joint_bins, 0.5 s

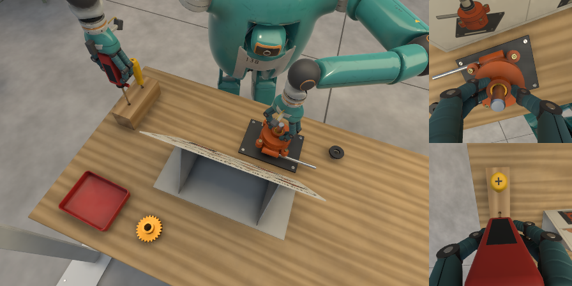R joints 100 132 -79 124 111 -87 -50, 283 -478 206, 3 1 -100, 42 91 2, 35, tips 0 -26 145, 12 27 147, -12 26 146. L joints 104 40 -76 106 -88 86 -47, 418 9 95, 0 0 -100, -71 -70 0, 32, tips 0 24 145, 12 -24 146, -12 -26 146. Torso joints 444. Base. Camera 821 -228 727, -50 5 -87, 4 100 3

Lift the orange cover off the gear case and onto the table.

126 129 125 130 126 132 128 42 128 128 128 128 128 128 128 128 128 128 128 128 128 128 128 128 35 128 128 128 128 128 128 128 128 128 128 128 128 128
